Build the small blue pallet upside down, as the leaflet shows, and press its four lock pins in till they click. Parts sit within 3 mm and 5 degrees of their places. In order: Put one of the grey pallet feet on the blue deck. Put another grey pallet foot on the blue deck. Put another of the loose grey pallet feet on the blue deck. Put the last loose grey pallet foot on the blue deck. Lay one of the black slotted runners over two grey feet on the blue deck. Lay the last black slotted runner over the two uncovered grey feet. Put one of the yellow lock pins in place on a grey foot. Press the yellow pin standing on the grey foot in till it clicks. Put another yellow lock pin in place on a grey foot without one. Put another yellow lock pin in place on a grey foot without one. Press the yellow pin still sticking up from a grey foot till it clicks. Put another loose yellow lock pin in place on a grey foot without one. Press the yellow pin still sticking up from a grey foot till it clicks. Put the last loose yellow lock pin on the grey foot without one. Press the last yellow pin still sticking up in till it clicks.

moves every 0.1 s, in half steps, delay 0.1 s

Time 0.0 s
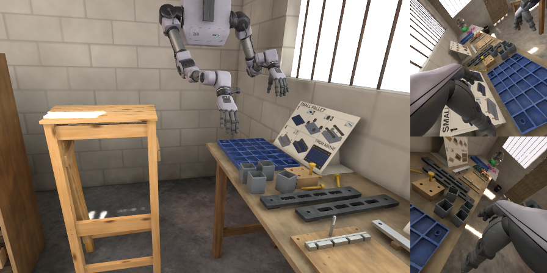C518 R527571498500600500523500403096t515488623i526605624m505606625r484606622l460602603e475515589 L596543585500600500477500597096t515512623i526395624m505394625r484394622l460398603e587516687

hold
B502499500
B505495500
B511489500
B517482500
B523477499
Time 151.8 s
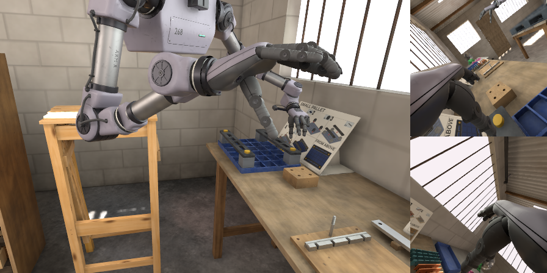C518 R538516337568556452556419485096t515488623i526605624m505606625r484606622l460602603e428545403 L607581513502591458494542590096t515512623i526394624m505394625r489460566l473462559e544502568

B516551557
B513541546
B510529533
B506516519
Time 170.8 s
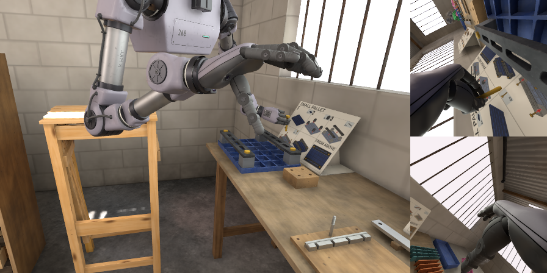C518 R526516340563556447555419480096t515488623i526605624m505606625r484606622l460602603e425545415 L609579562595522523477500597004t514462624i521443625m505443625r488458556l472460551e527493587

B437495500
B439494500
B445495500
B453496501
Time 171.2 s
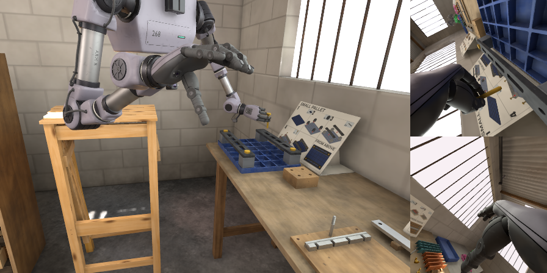C518 R503516353563556447555419480096t515488623i526605624m505606625r484606622l460602603e403545429 L586579576595522523477500597004t514462624i521443625m505443625r488458556l472460551e505493601

B467497501
B481498500
hold
hold
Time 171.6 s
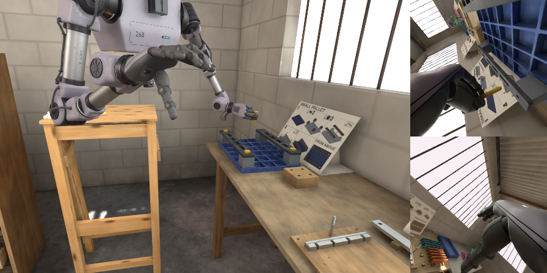C518 R490516362563556447555419480096t515488623i526605624m505606625r484606622l460602603e390545437 L572579584595522523477500597004t514462624i521443625m505443625r488458556l472460551e492493609

hold
hold
hold
hold
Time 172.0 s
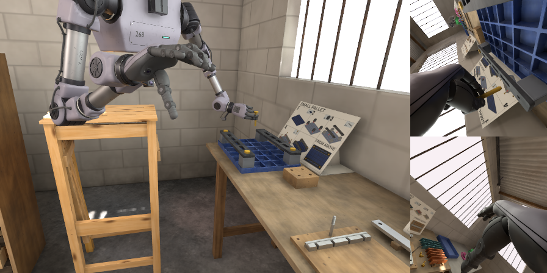C518 R490516361563556447555419480096t515488623i526605624m505606625r484606622l460602603e390545436 L573579584595522523477500597004t514462624i521443625m505443625r488458556l472460551e492493609

L528504515
L556512530
L568520535
L556526530
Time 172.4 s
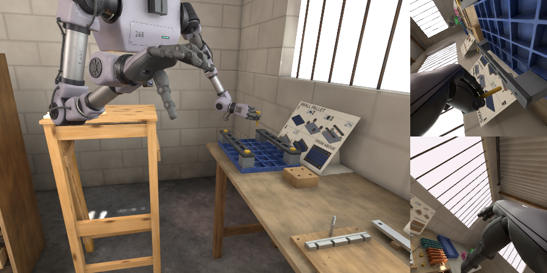C518 R490516361563556447555419480096t515488623i526605624m505606625r484606622l460602603e390545436 L579580587595522522477500597004t514462624i521443625m505443625r488458556l472460551e494495607

L534522518
L515510508
L504502504
hold
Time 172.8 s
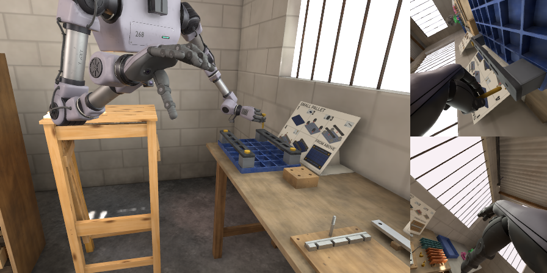C518 R490516361563556447555419480096t515488623i526605624m505606625r484606622l460602603e390545437 L587584591595522522477500597004t514462624i521443625m505443625r488458556l472460551e497502604

hold
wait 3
L500500498t502484495i499510496r500499500l500499499
hold
hold
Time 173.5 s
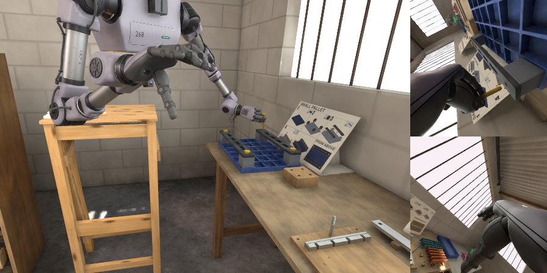C518 R490516361563556447555419480096t515488623i526605624m505606625r484606622l460602603e390545437 L587584591595522523477500597004t514462624i521443625m505443625r488458556l472460551e497502604

hold
L500504498496500504500
L500508498495500507500
L500510498
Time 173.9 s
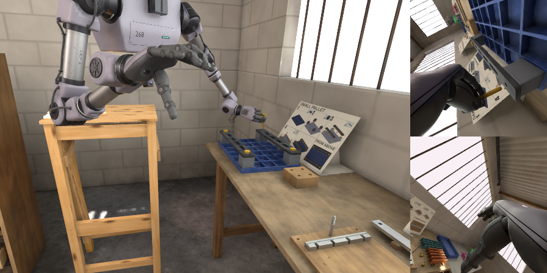C518 R490516361563556447555419480096t515488623i526605624m505606625r484606622l460602603e390545437 L587584591595523522477500597004t514463625i521444625m505444625r488457556l472459550e497501604

L500514500
L500516500500500502500
L500518500
L502526502
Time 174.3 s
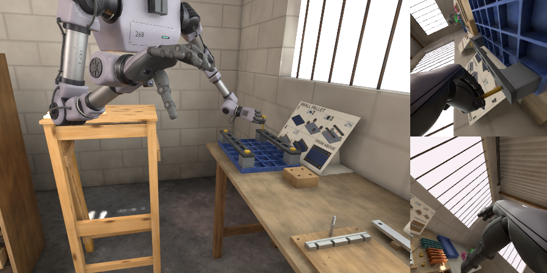C518 R490516361563556447555419480096t515488623i526605624m505606625r484606622l460602603e390545437 L587587590594526522477501597004t514463625i521444625m505444625r488457556l472459550e497504602

L500536500
L500538500
L500534500
L502522500
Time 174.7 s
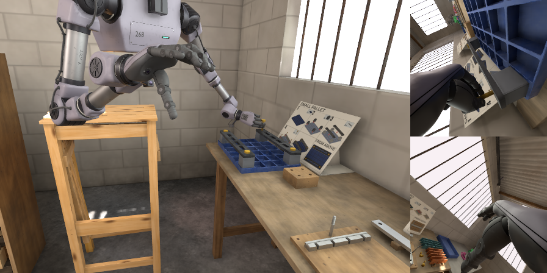C518 R490516361563556447555419480096t515488623i526605624m505606625r484606622l460602603e390545437 L587594591594526522477501597004t514463625i521444625m505444625r488457556l472459550e497510598

hold
Lt504483494i499508497
hold
Lt503487496i499506498m500505498
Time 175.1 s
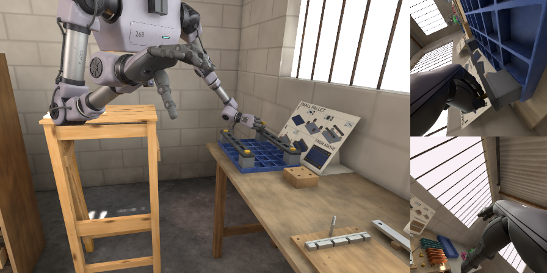C518 R490516361563556447555419480096t515488623i526605624m505606625r484606622l460602603e390545437 L587596590594526522477501597004t514463625i521444625m505444625r488457556l472459550e497513596

Lt501496499i500502499m500502499
L498498500t499500500i500499500m500499500
Lt500501500
L500496500i500499500m500499500
Lt500501500m500499500
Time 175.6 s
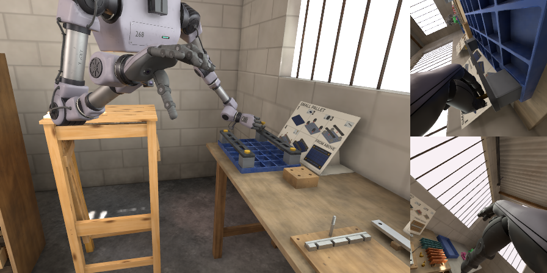C518 R490516361563556447555419480096t515488623i526605624m505606625r484606622l460602603e390545437 L587596591594526522477501597007t514465625i521442625m505442625r488457556l472459550e497513596

L500496500t500503500i500497500m500497500
L488498497t500507499i501494500m500494500r500501503l500501503
L473498495i501493500m500494500r500502506l500501504
L465496492t501504499i500496500r500503507l500501504
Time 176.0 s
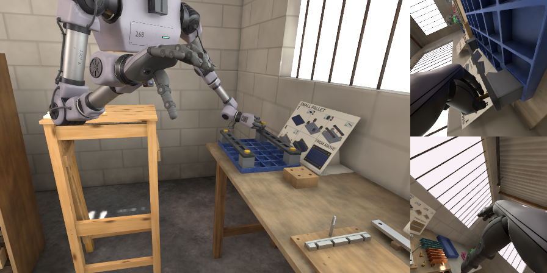C518 R490516361563556447555419480096t515488623i526605624m505606625r484606622l460602603e390545437 L586595590594526522477501597013t514468625i522439625m505439625r488457556l472460551e496512597

L469488491t501501500r500502507l500501505
L483464496498500504500
L496440502497500510500r500500503l500501504
L509434511496500517500l500501503
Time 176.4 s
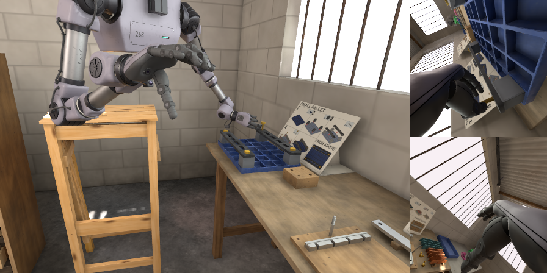C518 R490516361563556447555419480096t515488623i526605624m505606625r484606622l460602603e390545436 L580592589594527522476501597021t515471624i522435625m505435625r489460564l473461557e493507602

L520446518496500517500
L529470525496500515500
L532494531495500513500
L521516522497500508500
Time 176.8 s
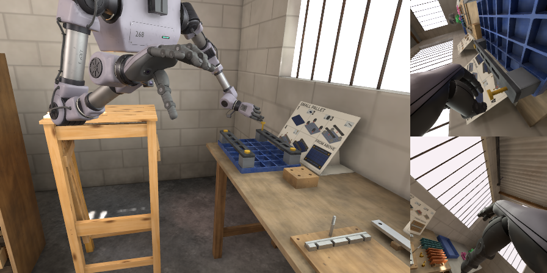C518 R490516361564556447555419480096t515488623i526605624m505606625r484606622l460602603e390545436 L583582592590539521476501597021t515471624i522435625m505435625r489460566l473462560e501490608

L509530509
L500538500
L498540500
L494546501i500497501
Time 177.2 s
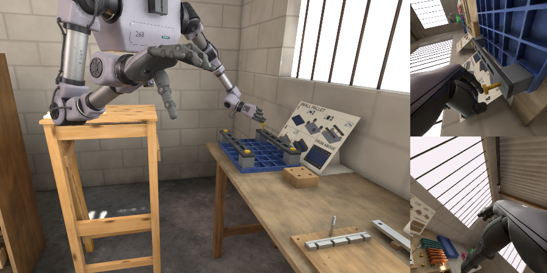C518 R490516361563556447555419480096t515488623i526605624m505606625r484606622l460602603e390545437 L587586595589542520476502597020t515471624i522437624m505435625r489460566l473462560e501495605

L494546501
L496540500i500496501
L496532500i500496501
L496520500i500495502
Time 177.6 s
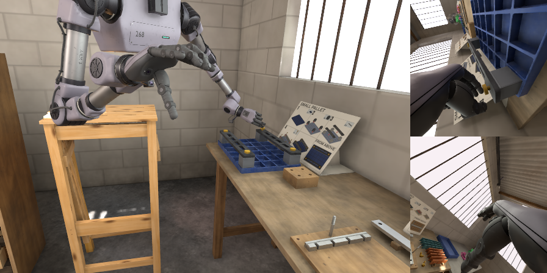C518 R490516361563556447555419480096t515488623i526605624m505606625r484606622l460602603e390545437 L587594595589542520477503597020t515471624i522437625m505435625r489460566l473462560e499504602

L496512500
Li501494502
hold
L498508500t500501500i501491501m500498500
L498490502t500505500i501487501m500495500
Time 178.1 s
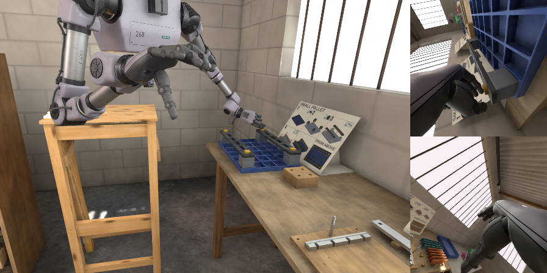C518 R490516362563556447555419480096t515488623i526605624m505606625r484606622l460602603e390545437 L586595595589542520477503597020t515471624i522438625m505435625r489460566l473462560e499505601

L498466498t500508500i502482501m500492500
L503440488498496496500t500511500i501485500m500490500
L506422479491490493500t500511500i501492499m500489500
L506420463487488489500t500512500i500495500m500489500
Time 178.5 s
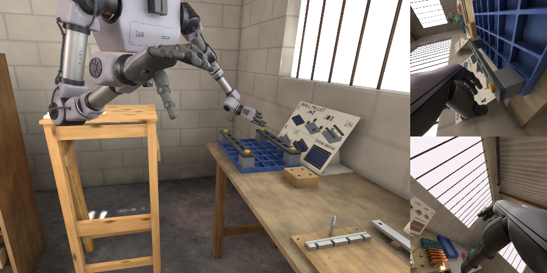C518 R490516361563556447555419480096t515488623i526605624m505606625r484606622l460602603e390545436 L586589594588542521475503597039t515478624i523421626m505428625r489460566l473462560e500498605

L510420449486488487500t500512500i501494500m500488500
L513428436486486487500t500510500i501493500m500490500
L514440428488486487500
L514458432489488489500
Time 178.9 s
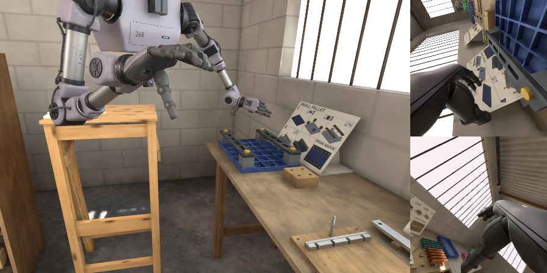C518 R490516361564556447555419480096t515488623i526605624m505606625r484606622l460602603e390545436 L588573585589538526467514593064t515492624i524413626m505414625r489460566l473462560e504485608

L512474442491492491500
L506488465495496494500
hold
hold
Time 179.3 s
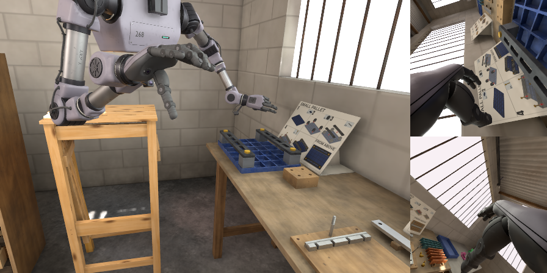C518 R490516361563556447555419480096t515488623i526605624m505606625r484606622l460602603e390545437 L591566573589535530462521590069t515495624i524411625m505411625r489460566l473462560e504486608

hold
L500500500
hold
hold
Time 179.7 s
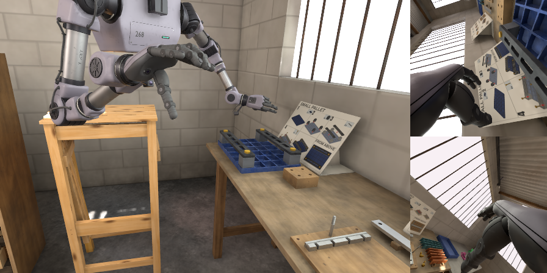C518 R490516361563556447555419480096t515488623i526605624m505606625r484606622l460602603e390545437 L591566573589535530462521590069t515495624i524411625m505411625r489460566l473462560e504487608

hold
hold
hold
hold
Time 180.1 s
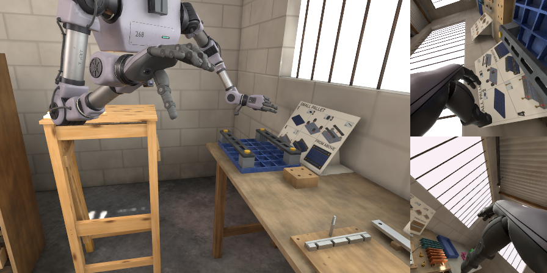C518 R490516361563556447555419480096t515488623i526605624m505606625r484606622l460602603e390545437 L591566573589535530462521590069t515495624i524411625m505411625r489460566l473462560e504487608

hold
hold
hold
hold
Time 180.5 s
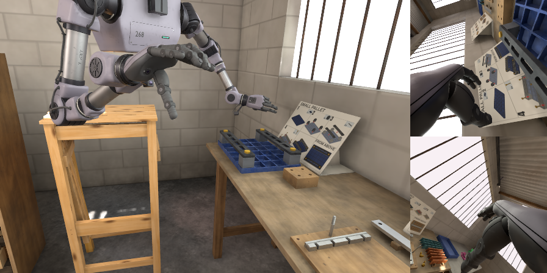C518 R490516361563556447555419480096t515488623i526605624m505606625r484606622l460602603e390545437 L591566573589535530462521590069t515495624i524411625m505411625r489460566l473462560e504487608

done
